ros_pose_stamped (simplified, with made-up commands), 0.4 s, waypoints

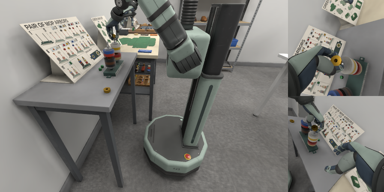R 405 -252 1038, -13 31 -94, 90 43 2, 51, tips 13 7 104, 20 72 105, 5 71 105, -8 34 55. L 443 -56 987, 0 0 -100, -87 50 0, 15, tips 13 -25 104, 19 -51 104, 5 -53 104, -9 -36 46. Base. Camera 177 740 1150, 9 -81 -57, -99 -11 0
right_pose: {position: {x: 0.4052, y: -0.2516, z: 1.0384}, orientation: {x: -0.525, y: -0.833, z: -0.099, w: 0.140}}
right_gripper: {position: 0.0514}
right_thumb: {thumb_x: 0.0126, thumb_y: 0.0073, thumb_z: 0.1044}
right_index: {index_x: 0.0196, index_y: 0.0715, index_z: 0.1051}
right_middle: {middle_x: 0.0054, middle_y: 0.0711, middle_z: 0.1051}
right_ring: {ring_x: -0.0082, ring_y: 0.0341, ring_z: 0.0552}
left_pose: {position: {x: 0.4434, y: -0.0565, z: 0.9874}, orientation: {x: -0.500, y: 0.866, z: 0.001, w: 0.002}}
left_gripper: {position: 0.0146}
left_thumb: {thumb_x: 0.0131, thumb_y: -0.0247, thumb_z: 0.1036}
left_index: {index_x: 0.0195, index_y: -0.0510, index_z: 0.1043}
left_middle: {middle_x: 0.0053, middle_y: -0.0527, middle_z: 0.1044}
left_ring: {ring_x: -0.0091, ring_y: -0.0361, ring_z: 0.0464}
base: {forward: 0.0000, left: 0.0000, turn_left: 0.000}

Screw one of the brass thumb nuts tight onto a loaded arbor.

right_pose: {position: {x: 0.4057, y: -0.2516, z: 1.0379}, orientation: {x: -0.526, y: -0.834, z: -0.096, w: 0.136}}
right_gripper: {position: 0.0517}
right_thumb: {thumb_x: 0.0127, thumb_y: 0.0074, thumb_z: 0.1045}
right_index: {index_x: 0.0200, index_y: 0.0712, index_z: 0.1051}
right_middle: {middle_x: 0.0053, middle_y: 0.0713, middle_z: 0.1052}
right_ring: {ring_x: -0.0082, ring_y: 0.0341, ring_z: 0.0547}
left_pose: {position: {x: 0.4450, y: -0.0567, z: 0.9871}, orientation: {x: -0.281, y: 0.960, z: 0.000, w: 0.001}}
left_gripper: {position: 0.0099}
left_thumb: {thumb_x: 0.0134, thumb_y: -0.0274, thumb_z: 0.1037}
left_index: {index_x: 0.0190, index_y: -0.0509, index_z: 0.1041}
left_middle: {middle_x: 0.0053, middle_y: -0.0502, middle_z: 0.1035}
left_ring: {ring_x: -0.0091, ring_y: -0.0361, ring_z: 0.0484}
base: {forward: 0.0001, left: 0.0000, turn_left: 0.000}
